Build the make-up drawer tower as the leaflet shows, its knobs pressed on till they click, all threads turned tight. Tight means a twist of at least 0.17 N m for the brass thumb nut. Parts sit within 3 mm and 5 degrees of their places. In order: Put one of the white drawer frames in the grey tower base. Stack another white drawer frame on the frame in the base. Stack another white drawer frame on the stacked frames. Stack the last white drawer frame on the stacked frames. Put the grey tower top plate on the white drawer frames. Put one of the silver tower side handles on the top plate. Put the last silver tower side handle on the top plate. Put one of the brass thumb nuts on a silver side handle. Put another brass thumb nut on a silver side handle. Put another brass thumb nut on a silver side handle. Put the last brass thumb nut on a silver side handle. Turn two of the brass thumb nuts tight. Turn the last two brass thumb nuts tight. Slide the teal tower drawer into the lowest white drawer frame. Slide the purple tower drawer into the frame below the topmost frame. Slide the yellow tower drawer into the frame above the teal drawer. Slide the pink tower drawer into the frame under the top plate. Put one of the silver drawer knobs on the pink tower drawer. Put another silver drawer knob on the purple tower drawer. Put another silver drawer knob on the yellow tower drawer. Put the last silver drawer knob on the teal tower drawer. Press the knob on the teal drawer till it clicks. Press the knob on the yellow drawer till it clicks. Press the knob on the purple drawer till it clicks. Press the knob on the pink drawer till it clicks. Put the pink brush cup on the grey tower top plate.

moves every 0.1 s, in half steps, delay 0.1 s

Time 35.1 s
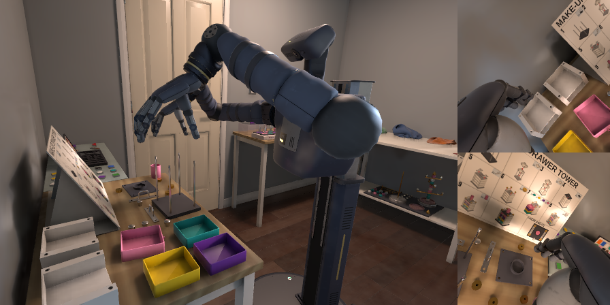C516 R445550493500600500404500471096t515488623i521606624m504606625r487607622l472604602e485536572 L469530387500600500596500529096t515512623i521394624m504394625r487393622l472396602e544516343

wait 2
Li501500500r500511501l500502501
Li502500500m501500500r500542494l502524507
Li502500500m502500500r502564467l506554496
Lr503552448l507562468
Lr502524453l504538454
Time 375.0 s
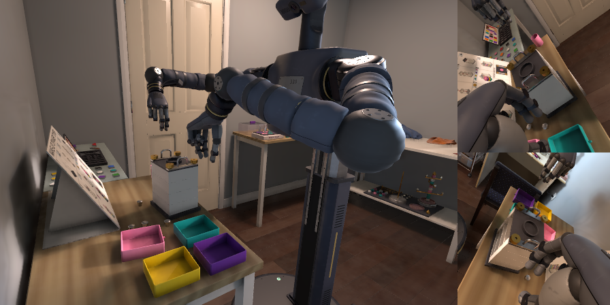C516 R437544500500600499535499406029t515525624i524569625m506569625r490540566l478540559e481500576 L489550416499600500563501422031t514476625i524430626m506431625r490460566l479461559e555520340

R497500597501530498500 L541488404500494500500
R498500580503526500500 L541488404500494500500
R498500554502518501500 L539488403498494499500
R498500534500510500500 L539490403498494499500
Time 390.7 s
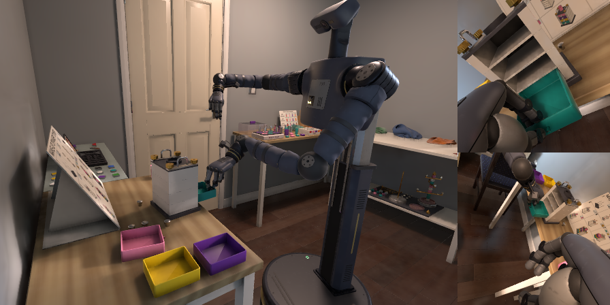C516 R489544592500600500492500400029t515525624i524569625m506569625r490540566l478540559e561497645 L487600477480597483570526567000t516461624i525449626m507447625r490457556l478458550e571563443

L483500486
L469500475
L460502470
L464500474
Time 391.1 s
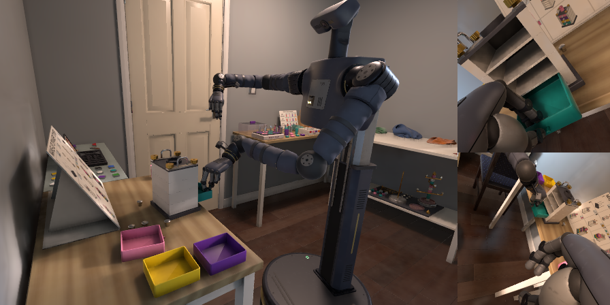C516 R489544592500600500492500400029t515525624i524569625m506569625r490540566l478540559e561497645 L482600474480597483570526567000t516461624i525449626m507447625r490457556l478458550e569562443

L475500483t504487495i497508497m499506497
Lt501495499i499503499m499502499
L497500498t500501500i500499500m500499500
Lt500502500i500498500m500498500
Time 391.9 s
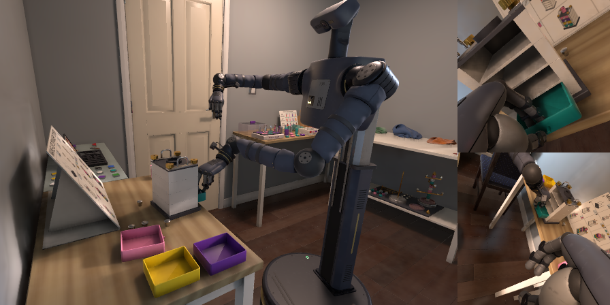C516 R489544592500600500492500400029t515525624i524569625m506569625r490540566l478540559e561497645 L478600471480597483570526567008t516465624i525443627m507442625r490457556l478458551e567561442

Li498497499m499497500r500502507l501502506
Lt499500500r500501504l500501503
L501496498e495494493
L501486498r500500502l500500502
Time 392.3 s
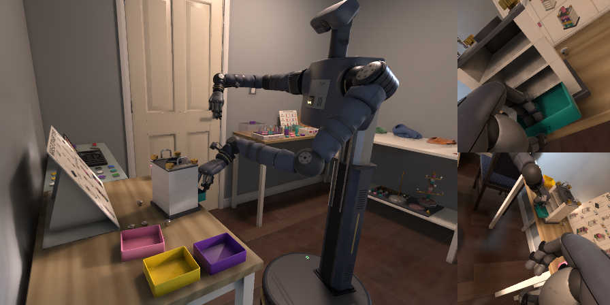C516 R489544592500600500492500400029t515525624i524569625m506569625r490540566l478540559e561497645 L478600471480597483570526567015t515468624i524438626m506439625r490460562l478460556e567561442

L499474502499500502500r500500502
L502468514493500505500r500500502
L505464532487502513500r500500502l501500502
L507470549482502519500r500500502
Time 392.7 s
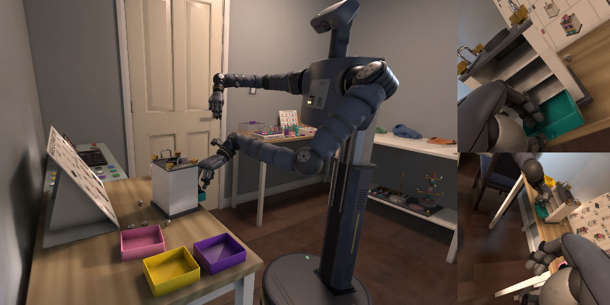C516 R489544592500600500492500400029t515525624i524569625m506569625r490540566l478540559e561496645 L478595472477595480569530566015t515468624i524438626m506438625r490460564l478460558e566559442

L509480556478504524500
L512492546476504527500
L515504530476504527500
L517518511476504527500
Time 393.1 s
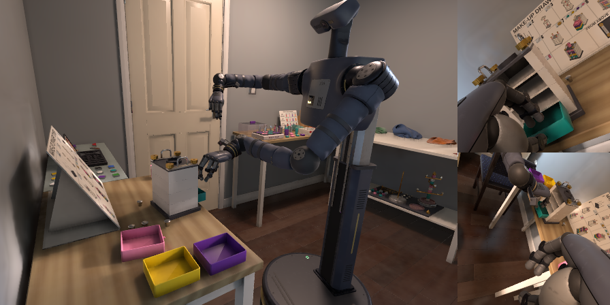C516 R489544593500600500492500400029t515525624i524569625m506569625r490540566l478540559e561497645 L480591482460585467563552557015t515468624i524438626m506438625r490460566l479461559e565560448

L519530492474504526500e512510497
L520542472477504525500e517512485
L521550458477504525500e522514482
L514550450480502522500e520512485
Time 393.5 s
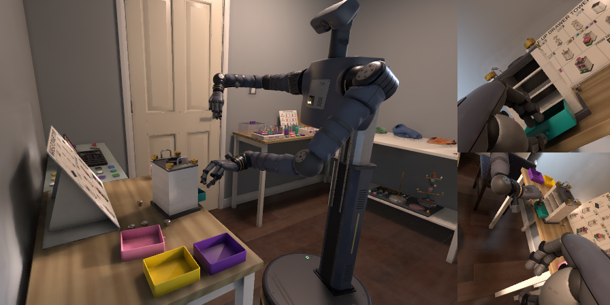C516 R489544592500600500492500400029t515525624i524569625m506569625r490540566l478540559e561497645 L483597479444569455553572545015t515468624i524438626m506438625r490460566l479460559e568563448

L502540450483502517500
L484524456491502511500
L470512461496500505500
L462504464
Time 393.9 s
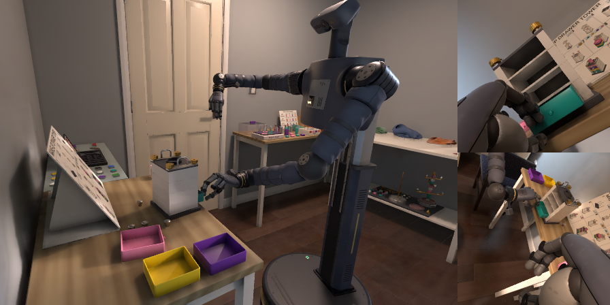C516 R489544592500600500492500400029t515525624i524569625m506569625r490540566l478540559e561497645 L481604469436557449545582536015t515468624i523438626m506438625r490460566l479460559e571564446

L465500470
L476500478
L487500487
hold
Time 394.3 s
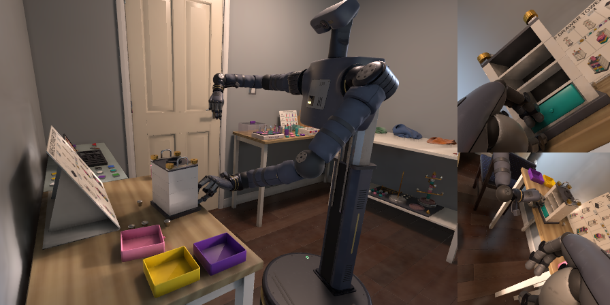C516 R489544592500600500492500400029t515525624i524569625m506569625r490540566l478540559e561497645 L475604463436557449545582536014t515468624i523439626m506439625r490460566l479460559e569562445

L497498498
hold
Lm500498501
L502498501t500501500i500499500m500496501
L518488507501502498500
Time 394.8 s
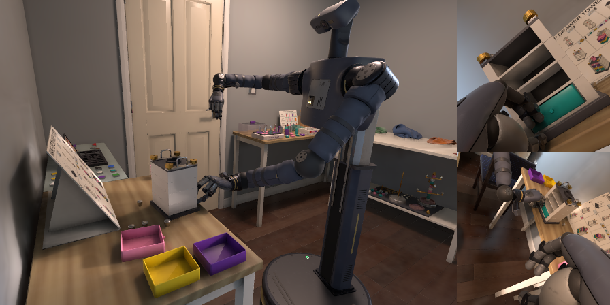C516 R489544592500600500492500400029t515525624i524569625m506569625r490540566l478540559e561497645 L475604463436557449545582536014t515468624i523439626m506440625r490460566l479460559e568562445

L536478506504502495500
L547478471507502488500m501500500e527498427
L546482429512502482500m500501500e537488396
L545486405515504478500e546480385
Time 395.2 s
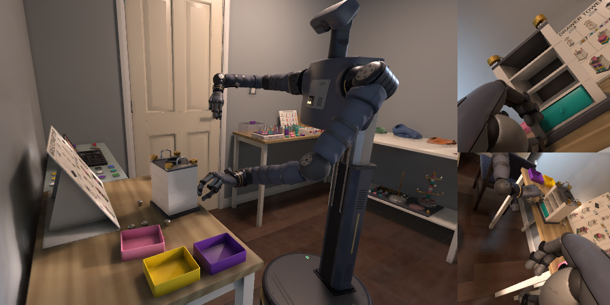C516 R489544593500600499492499400029t515525624i524569625m506569625r490540566l478540559e561497645 L481601462438561451548579538017t515469624i523438626m506436626r490460566l479460559e572563437

L545486405516504480500e552472390
L544486407516504480500e554466397
L544486407515504478500e556458404
L544486407515504478500e557452410
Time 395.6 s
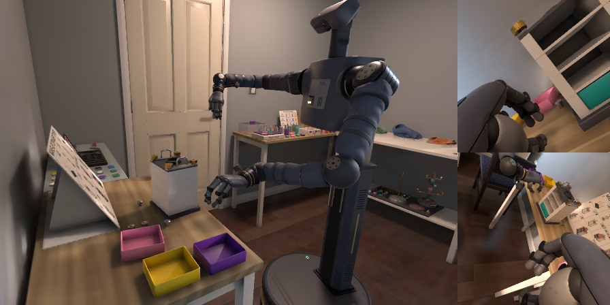C516 R489544592500600500492500400029t515525624i524569625m506569625r490540566l478540559e561497645 L491598442447575460561566545016t515469624i523438626m506437625r490460566l479460559e582557413

L542486406515504478500e557444415
L542486406517504478500e560438422
L543484404517504478500e560432428
L542486406515504478500e560428435
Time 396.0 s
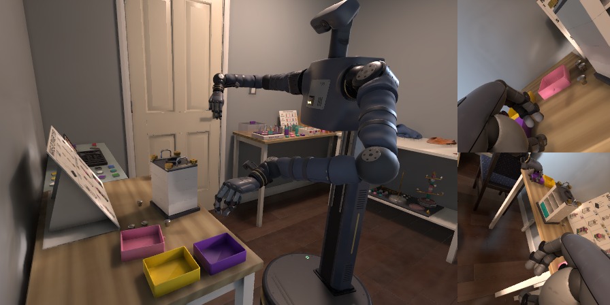C516 R489544592500600499492499400029t515525624i524569625m506569625r490540566l478540559e561496645 L500596423460587471572550549016t515469624i523438626m506437625r490460566l479460559e595545395

L542488408515504478500e557426445
L537488419513502480500
L531490433512502484500
L522494453509502489500
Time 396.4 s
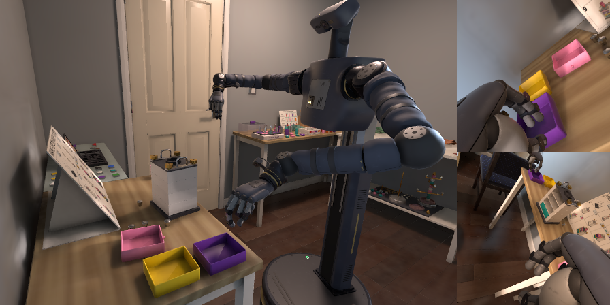C516 R489544592500600500492500400029t515525624i524569625m506569625r490540566l478540559e561497645 L509593404473594482579533551016t515469624i523438626m506437625r490460566l479460559e607530383

L514494470505500494500
L506496487
hold
hold
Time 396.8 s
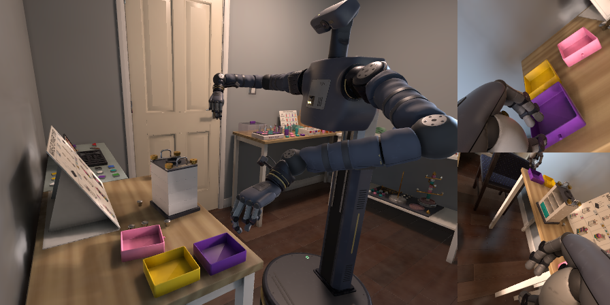C516 R489544592500600500492500400029t515525624i524569625m506569625r490540566l478540559e561497645 L513592397478597486581526552016t515469624i523438626m506437625r490460566l479460559e611525380

hold
L500502500
hold
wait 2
L497514498
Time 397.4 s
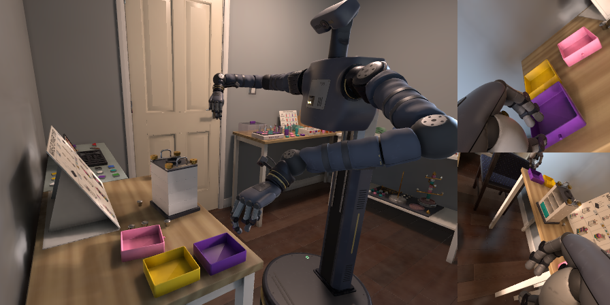C516 R489544592500600500492500400029t515525624i524569625m506569625r490540566l478540559e561497645 L513592397478597486581526552016t515469624i523438626m506437625r490460566l479460559e611525380

L495528493
L495540493
L495546491
L495540491
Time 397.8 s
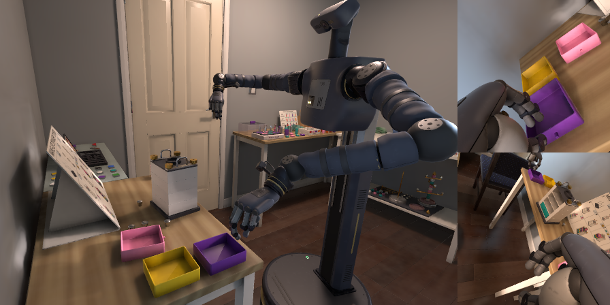C516 R489544592500600500492500400029t515525624i524569625m506569625r490540566l478540559e561497645 L512597396478597486581526552016t515469624i523438626m506437625r490460566l479460559e610528382

L496530492
L498520496
L500512497
hold
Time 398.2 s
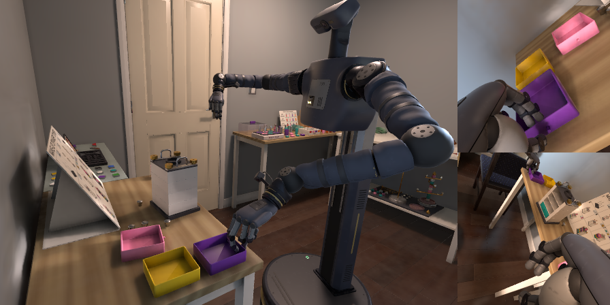C516 R489544592500600500492500400029t515525624i524569625m506569625r490540566l478540559e561497645 L511604395478597486581526552016t515469624i523438626m506437625r490460566l479460559e609531383

hold
Lt500496500i500505500m500505500
L500500500i500506500
Lt500496500i500506499m500506499
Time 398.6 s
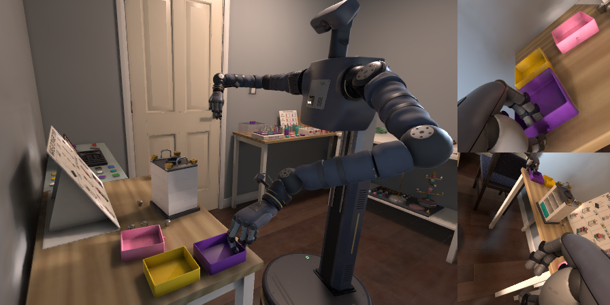C516 R489544592500600500492500400029t515525624i524569625m506569625r490540566l478540559e561497645 L511605394478597486581526552013t515467624i524440626m506440626r490460566l479460559e609531383

Lt500496500i500507499m500506499
Lt500496500i500506500m500505500
Lt500496500m500504500
Lt500499500m500502500
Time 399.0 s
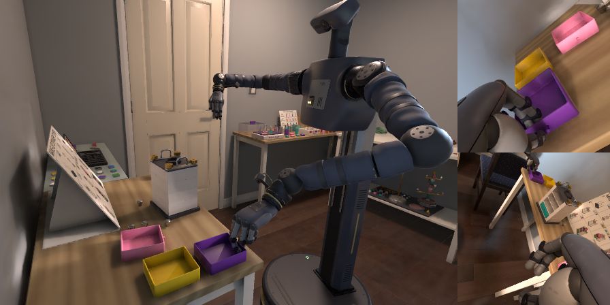C516 R489544592500600500492500400029t515525624i524569625m506569625r490540566l478540559e561497645 L511605394478597486581526552002t515463624i524447626m506446625r490460566l479460559e609531383

Lt501494498i499503498m500502498r500500499
Lt501488495i498506497m500505497r500500497l500500497
Lt502483493i498507496m499506496
Lr500500497l501500497
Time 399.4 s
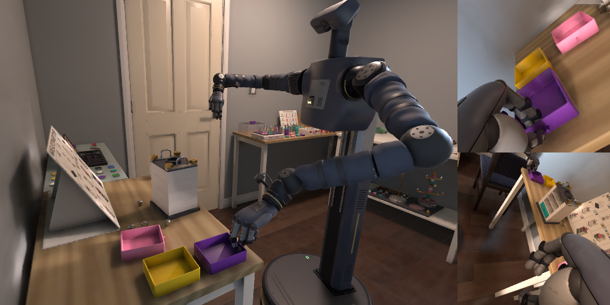C516 R489544592500600500492500400029t515525624i524569625m506569625r490540566l478540559e561497645 L511605394478597486581526552000t515461624i523448625m507447625r490460564l479460558e609531383

Lt502485495i498508497m499507497r500500497l501499498
Ll501499498
Li498509497r500500497l500500498
Ll500500498
Lr500499497l500500498
hold
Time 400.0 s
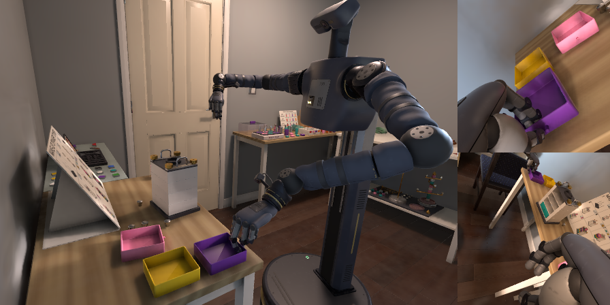C516 R489544592500600500492500400029t515525624i524569625m506569625r490540566l478540559e561497645 L511605394478597486581526552000t515461624i523448625m506447625r490460560l479460554e609531383

L500498500r500499498l500499498
hold
Lr500499498
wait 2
L500488500
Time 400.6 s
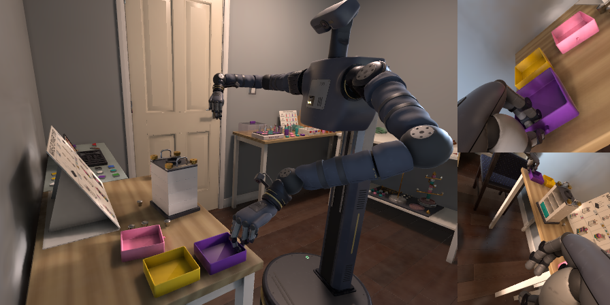C516 R489544592500600500492500400029t515525624i524569625m506569625r490540566l478540559e561497645 L511605394478597486581526552000t515461624i523448625m506447625r490458556l478459551e609531383

L500474500
L501456506
L502446514e500474490
L502452540e491486495
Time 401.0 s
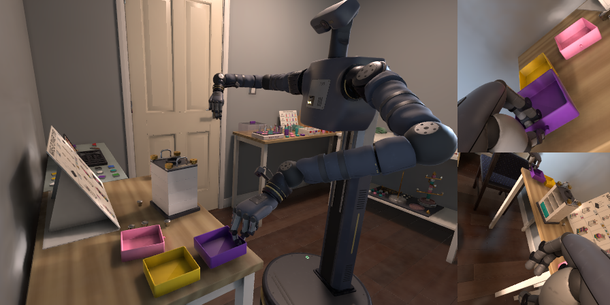C516 R489544592500600500492500400029t515525624i524569625m506569625r490540566l478540559e561497645 L511598395478597486581526552000t515461624i523448625m506447625r490458556l478459551e610529382

L503464567500498500500e481506505
L503478589500496500500e470526515
L501482601500496500500e460536522
L503486605e453542529
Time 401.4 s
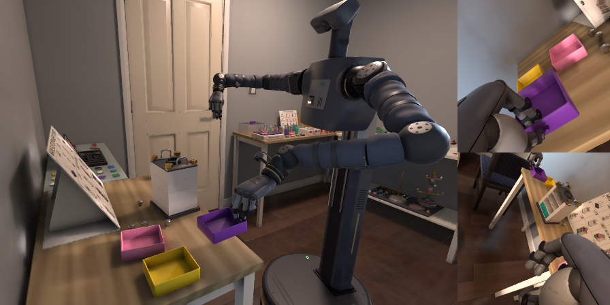C516 R489544592500600500492500400029t515525624i524569625m506569625r490540566l478540559e561497645 L512591410478597486580526554000t515461624i523448625m506447625r490458556l478459551e606529383

L503486605500496500500e448546536
L504488603e445548543
L503486605500496500500e440548549
L503486605e439546557
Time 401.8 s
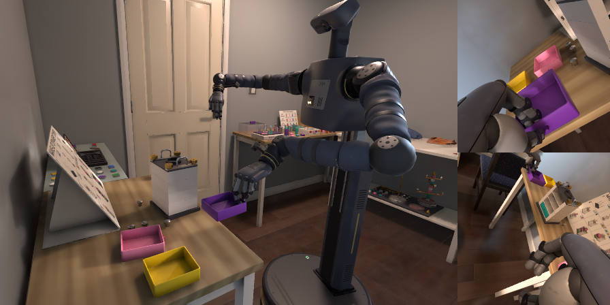C516 R489544592500600500492500400029t515525624i524569625m506569625r490540566l478540559e561497645 L513588432478597485579526556000t515461624i523448625m506447625r490458556l478459551e596539390

L502486604500496500500e438546565
L498486601e435542571
L488486598500496500500e434536576
L475486592500496500500e433526580
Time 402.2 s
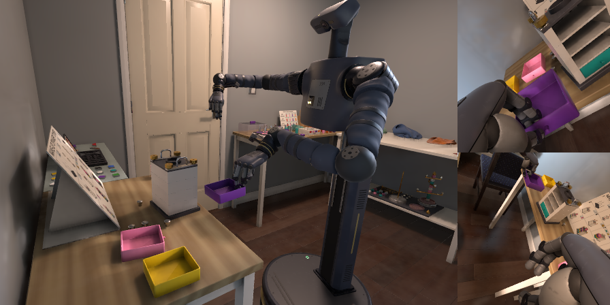C516 R489544592500600500492500400029t515525624i524569625m506569625r490540566l478540559e561497645 L512585454479597485577526558000t515461624i523448625m506447625r490458556l478459551e583548403

L463486585500496500500e435518581
L448486578e435508581
L437488572500498500500e439500579
L436488561500498500500e447494573
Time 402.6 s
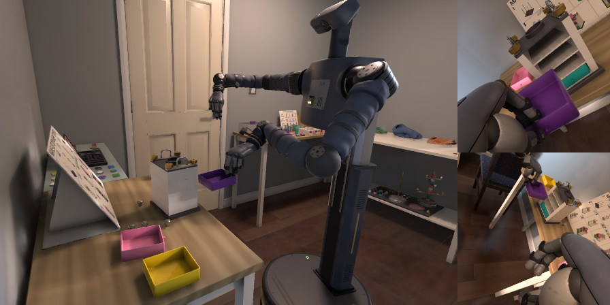C516 R489544592500600500492500400029t515525624i524569625m506569625r490540566l478540559e561497645 L503583472480597484576526560000t515461624i523448625m506447625r490458556l478459551e569552420

L443490552500498500500e456490562
L458494536
L474496520
L488498508
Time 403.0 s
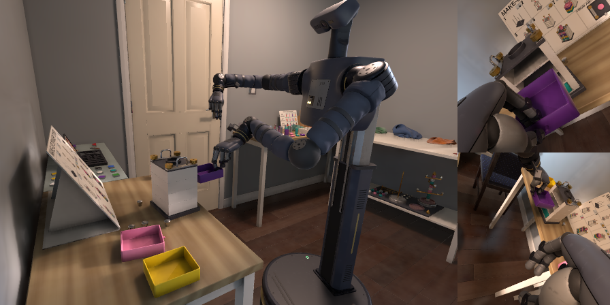C516 R489544593500600500492500400029t515525624i524569625m506569625r490540566l478540559e561497645 L493581482480597483575526561000t515461624i523448625m506447625r490458556l478459551e560551434

hold
hold
hold
L500498497
